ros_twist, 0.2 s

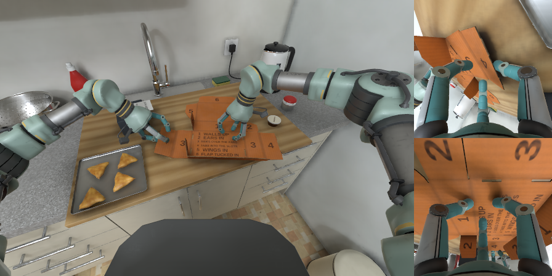R 579 -94 52, 0 22 -98, -85 52 11, 42, tips 0 -28 146, 26 13 146, -26 15 146. L 543 165 66, 4 -60 -80, -6 80 -60, 43, tips 0 30 146, 26 -15 146, -26 -15 147. Base. Head 0 47. Camera 103 1 526, 68 0 -73, 0 -100 0

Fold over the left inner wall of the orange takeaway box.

right_twist: {linear: {x: 0.000, y: 0.000, z: 0.000}, angular: {x: 0.00, y: 0.00, z: 0.00}}
right_gripper: {position: 0.053}
right_thumb: {thumb_x: 0.000, thumb_y: 0.000, thumb_z: 0.000}
right_index: {index_x: 0.000, index_y: 0.000, index_z: 0.000}
right_middle: {middle_x: 0.000, middle_y: 0.000, middle_z: 0.000}
left_twist: {linear: {x: 0.002, y: -0.026, z: 0.031}, angular: {x: -0.15, y: 0.03, z: 0.04}}
left_gripper: {position: 0.044}
left_thumb: {thumb_x: 0.000, thumb_y: 0.000, thumb_z: 0.000}
left_index: {index_x: 0.000, index_y: 0.000, index_z: 0.000}
left_middle: {middle_x: 0.000, middle_y: 0.000, middle_z: 0.000}
cmd_vel: {linear: {x: 0.000, y: 0.000}, angular: {z: 0.00}}
head: {pan: 0.00, tilt: 0.00}
